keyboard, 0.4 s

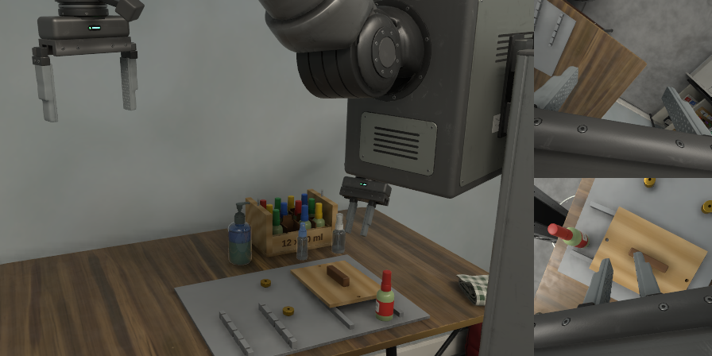R 215 522 1283, -25 87 -43, -86 0 51, 29. L -242 141 795, 0 100 0, -69 0 -72, 110. Base. Camera 1441, 0 29 96, 100 0 0

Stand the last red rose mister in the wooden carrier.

R> d26 f2 s67 q16
